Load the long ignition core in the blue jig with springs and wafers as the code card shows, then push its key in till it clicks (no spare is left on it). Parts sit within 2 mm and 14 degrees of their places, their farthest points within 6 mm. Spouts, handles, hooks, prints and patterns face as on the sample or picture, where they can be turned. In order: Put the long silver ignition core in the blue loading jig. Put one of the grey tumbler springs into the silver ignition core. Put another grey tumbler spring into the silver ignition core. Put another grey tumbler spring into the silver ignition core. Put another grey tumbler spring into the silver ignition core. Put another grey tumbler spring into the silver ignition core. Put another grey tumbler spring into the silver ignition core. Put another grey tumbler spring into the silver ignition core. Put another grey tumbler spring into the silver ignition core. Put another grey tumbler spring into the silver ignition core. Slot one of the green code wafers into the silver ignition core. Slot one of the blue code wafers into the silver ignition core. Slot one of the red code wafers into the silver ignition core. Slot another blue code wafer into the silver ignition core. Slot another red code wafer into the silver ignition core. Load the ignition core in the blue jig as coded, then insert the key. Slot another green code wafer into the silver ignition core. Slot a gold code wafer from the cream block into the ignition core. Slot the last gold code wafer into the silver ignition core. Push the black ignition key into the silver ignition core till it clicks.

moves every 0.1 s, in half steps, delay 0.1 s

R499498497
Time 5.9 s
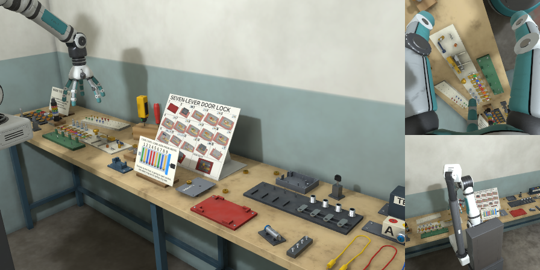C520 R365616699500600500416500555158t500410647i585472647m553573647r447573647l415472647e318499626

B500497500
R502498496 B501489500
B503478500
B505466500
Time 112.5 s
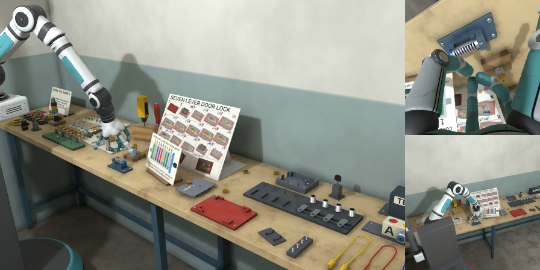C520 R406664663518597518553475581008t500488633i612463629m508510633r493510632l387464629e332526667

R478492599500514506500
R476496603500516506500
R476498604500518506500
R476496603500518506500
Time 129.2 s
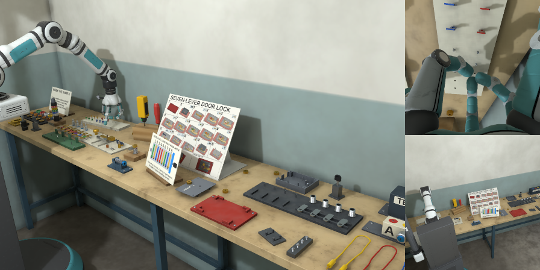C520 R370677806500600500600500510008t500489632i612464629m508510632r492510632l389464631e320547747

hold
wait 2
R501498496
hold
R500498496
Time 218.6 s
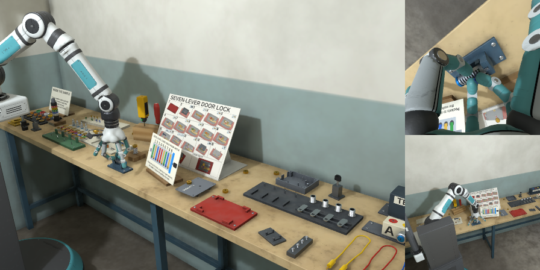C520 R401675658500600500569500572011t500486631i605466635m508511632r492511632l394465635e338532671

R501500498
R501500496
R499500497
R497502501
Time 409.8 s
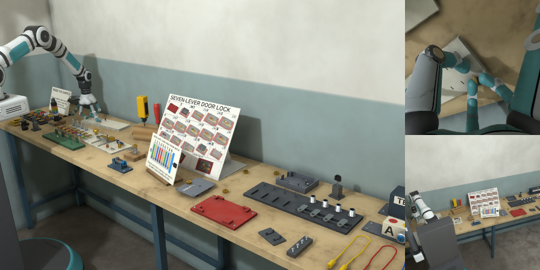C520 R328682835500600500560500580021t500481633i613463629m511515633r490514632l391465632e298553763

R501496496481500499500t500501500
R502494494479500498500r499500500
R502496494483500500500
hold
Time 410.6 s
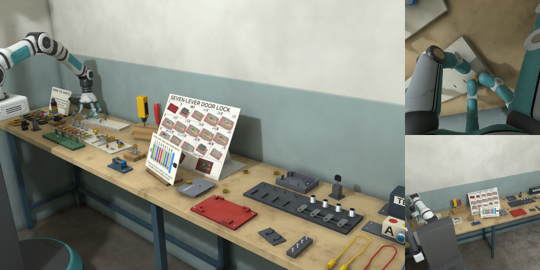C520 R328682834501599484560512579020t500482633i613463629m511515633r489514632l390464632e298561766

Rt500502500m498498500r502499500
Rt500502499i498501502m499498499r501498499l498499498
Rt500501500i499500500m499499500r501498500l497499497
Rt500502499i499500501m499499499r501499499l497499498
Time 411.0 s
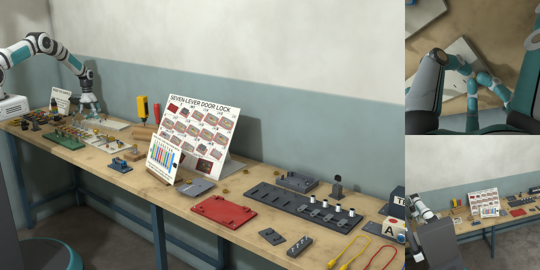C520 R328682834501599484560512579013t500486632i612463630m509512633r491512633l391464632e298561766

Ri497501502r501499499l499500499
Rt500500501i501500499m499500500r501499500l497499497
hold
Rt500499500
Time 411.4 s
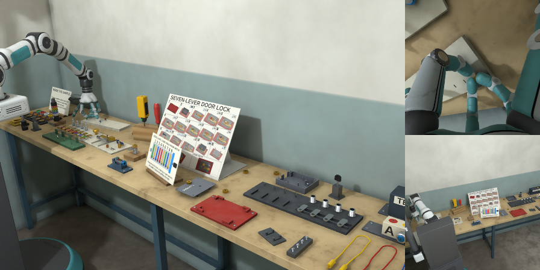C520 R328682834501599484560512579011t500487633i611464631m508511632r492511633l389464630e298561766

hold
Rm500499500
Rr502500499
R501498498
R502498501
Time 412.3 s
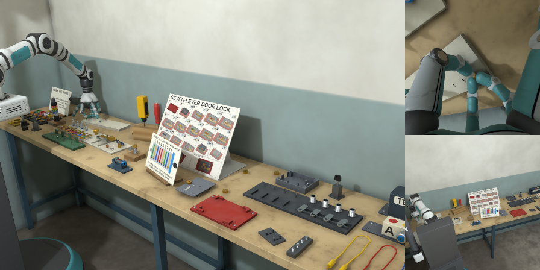C520 R329682835501599484560512579010t500487632i612463629m508510633r492511633l387463629e298562766

Rm499501500
hold
hold
hold
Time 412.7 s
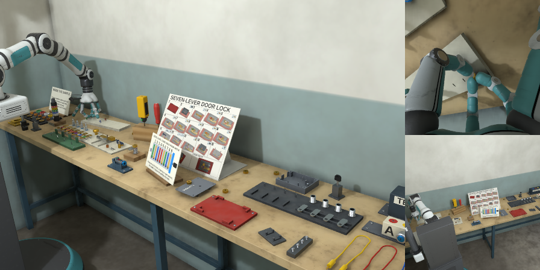C520 R329682835501599484560512579011t500487632i612463629m508511633r492511633l387463629e298562766

R501498496498500506500
R501498496496500511500
R501496496494502515500
R500496494494500515500t500498500m500502499r500501499
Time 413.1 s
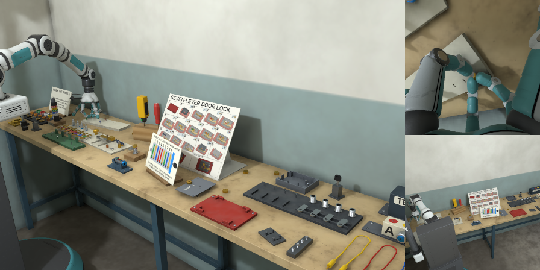C520 R329682835496598482559517579011t500487632i612463629m508511633r493511633l387463629e299564766

R500496494496500509500t500497500m501503499r498503499
R499498493m502503500
R498498495m502503500r498503500
R498498495m501501501r499501501
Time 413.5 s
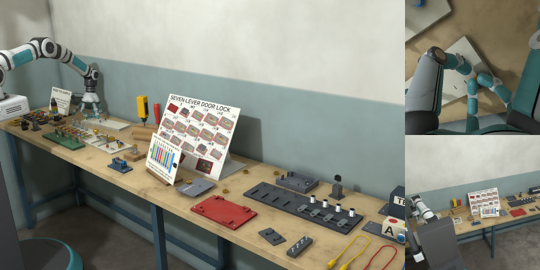C520 R328681834490597480558522578016t500484632i612463629m509514632r491513632l387463629e301567766

hold
Rm500499500
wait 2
Rt500503500m498497500r502497500
Rt500501499i499500501m499499499r501499499l501500501
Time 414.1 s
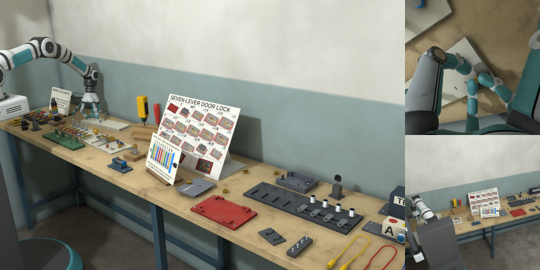C520 R328681834490597480558522578017t500484632i612463629m510514633r490514633l387463629e301567766

Ri497501503m499499499r501499499l503501503
Rt500502501i501500500m499498500r501498500l500500499
Rt500501500i499500501m500499500r500499500l501500500
Ri498501502l502501501
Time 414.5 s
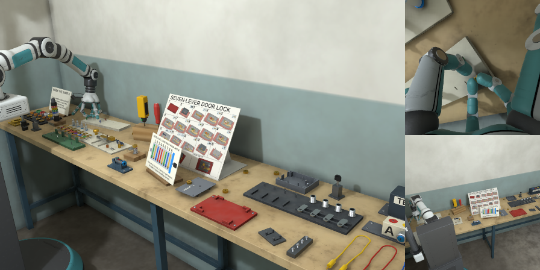C520 R328682834490597480558522578013t500485632i612464630m509512632r491512632l389464631e301567766

Rt500500501i501500499l498499499
Rt500501500i501500499m499500500r501499500l500500501
Ri501500499l502501502
Ri503499497m500501501r500501501l499500499
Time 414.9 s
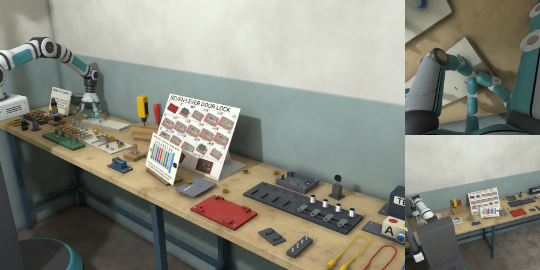C520 R328682834490597480558522578011t500487632i609465632m508511632r492511632l388464630e301567766

R501498498i502499498m500499500r500500499l501500500
R503498499t500500501i504499496r501500501l497499498
R504498501m499499500r501499500
hold
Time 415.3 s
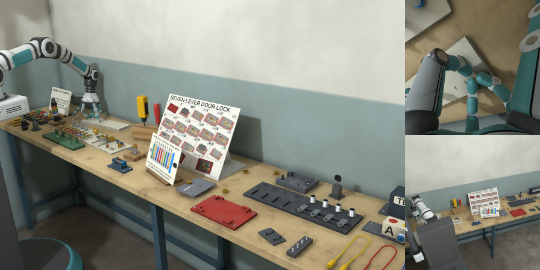C520 R328682834490597480558522578011t500487632i609465633m508511632r492511633l388464630e301567766

hold
R501498498
hold
hold
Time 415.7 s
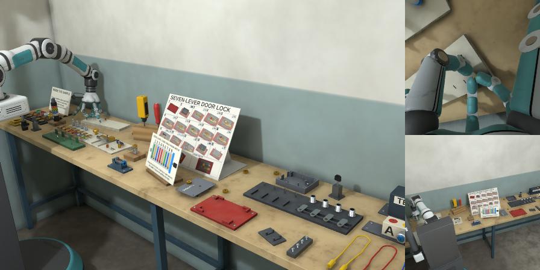C520 R329682835490597480558522578010t500487633i609465633m508510632r492511633l387463629e301568766

R501496498
R503496499
R503494499
R501492498
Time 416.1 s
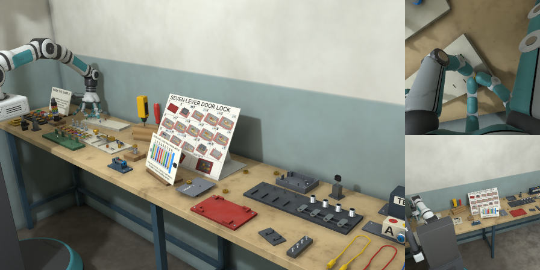C520 R329681835490597480558522578010t500487633i609465633m508510632r492511633l387463629e301568766

R501488498m499501501
R500482496
R501470492
R507458483m499500500
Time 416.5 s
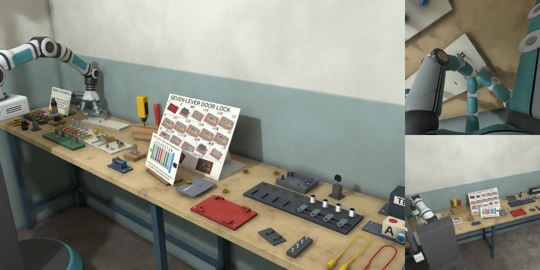C520 R329679835490597480558522578010t500487633i609465633m508511633r492511633l387463629e301567766

R514446465m499500499r501500500
R522442446
R532448425500502500500
R539462408503502499500
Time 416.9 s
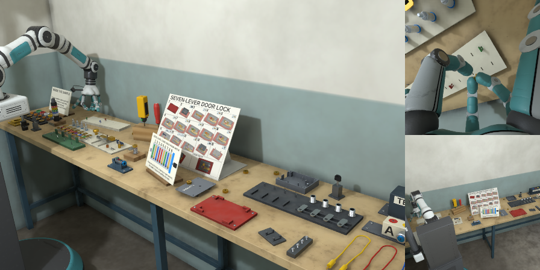C520 R332669828490598480558522578010t500487633i609465633m508511633r492511633l387463629e302553762

R542476400
R543486399503502499500
R543494399
R542496396501502498500
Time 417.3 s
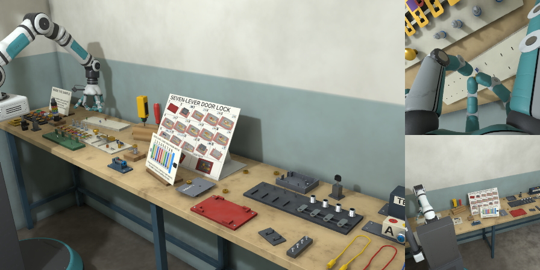C520 R342663805491598483560519578010t500487633i609465633m508511633r492511633l387463629e306537751

R543498397501502496500m499499499
R543498399503502497500
R543498399503502499500
R543498397503502499500
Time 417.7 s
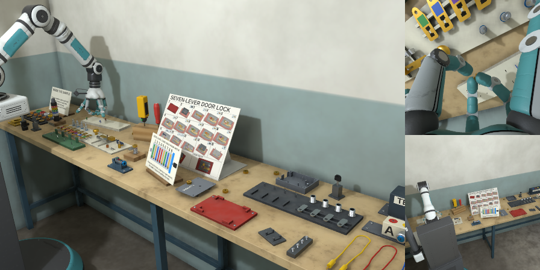C520 R351663783492599485561517577010t500487633i609465633m508511633r492511633l387463629e311528740

R543498397503502497500
R541498398503502497500
R541498398503502497500r501500499
R543500399501502496500
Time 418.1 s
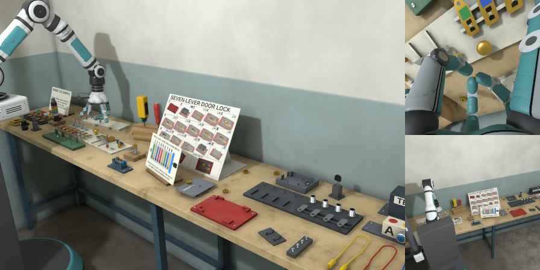C520 R360663762493599488563513577010t500487633i609465633m508511633r492511633l387463629e315522729

R543500399501502496500
R543498399503504497500
R541498398
R542498400503502497500
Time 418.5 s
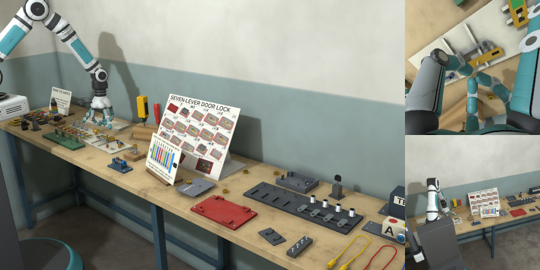C520 R370663740495599491565510576010t500487633i609465633m508510632r492511632l387463629e320519717

R540500400503502497500r501500500
R541498398503502497500
R541498398503502499500
R542498400503502499500
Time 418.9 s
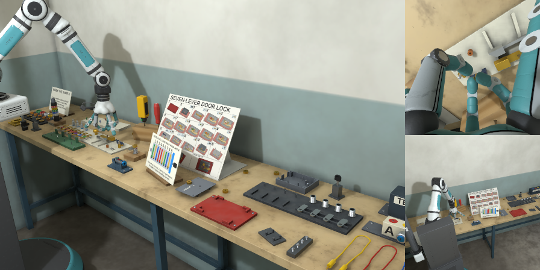C520 R379664718496600494566507575010t500487633i609465633m508510632r492511632l387463629e324518705

R542500400501504496500
R541500398501504496500
R541498398503502497500
R540498400
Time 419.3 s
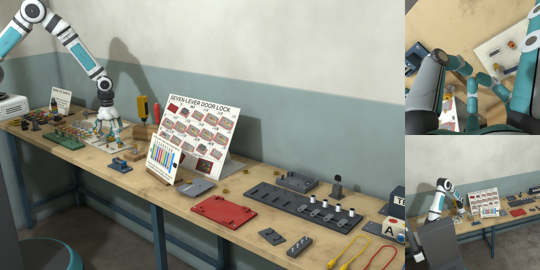C520 R388664696497600496568504574010t500487633i609465633m508510632r492511633l387463629e329519694

R540498400501502498500
R540498400501502498500m499500500
R540500400503502497500
R539502402
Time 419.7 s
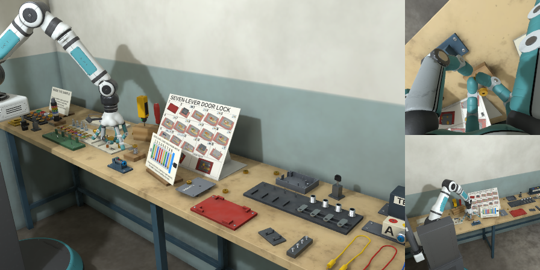C520 R398664674498600499568502573010t500487633i609465633m508511633r492511633l387463629e332523682

R537504407501502498500
R533508418501502498500
R523522442
R513534467
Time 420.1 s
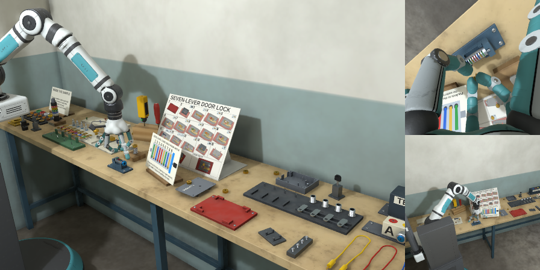C520 R406666655499600501569500572010t500487633i609465633m508511633r492511633l387463629e336529671

R504534484
R500526496
R498514499r502500500
Rm499500499
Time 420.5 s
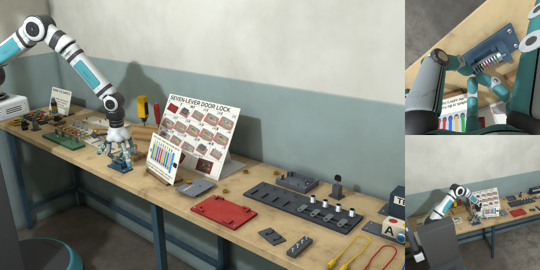C520 R407672652499600500569500572010t500487633i609465633m508511633r492511633l387463629e340535668

hold
R497498501
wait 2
R497498503r501500499
hold
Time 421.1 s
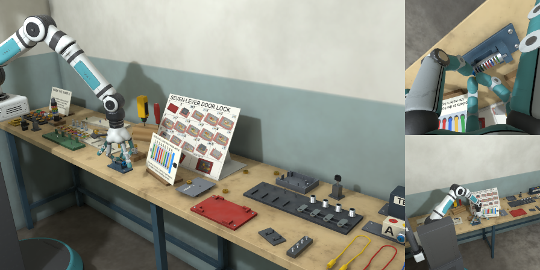C520 R407673652500600500569500572010t500487633i609465633m508511633r493511633l387463629e340535668

Rm498499499
R497498501
hold
hold
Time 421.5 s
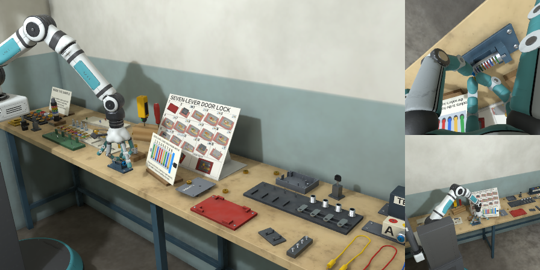C520 R407673653500600500569500572010t500487633i609465633m508511632r492511633l387463629e340535668

hold
R497498501493500506500
R498498499487500512500m498500500
R500498500483500515500
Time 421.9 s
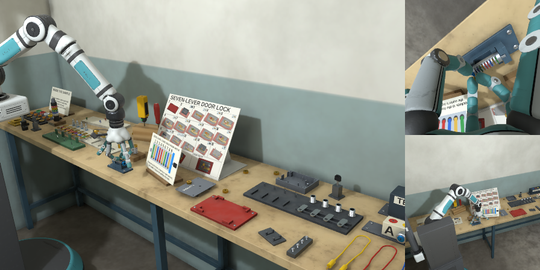C520 R407673653498600498569503572010t500487633i609465633m508510632r492511633l387463629e340536669

R500496500484500513500
R500496500491500507500
R497498501497500503500
hold
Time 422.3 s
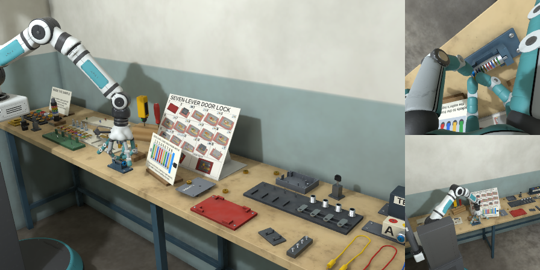C520 R407673652489599488568516571010t500487633i609465633m508511633r492511633l387463629e343538672

hold
R498500499
R498502499m499499499
R497502501
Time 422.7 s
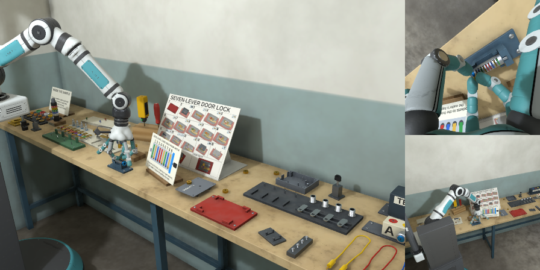C520 R407673652489599488568517571010t500487633i609465633m508511633r492511633l387463629e343539672

R497502501
hold
R497500501
Rm498500499
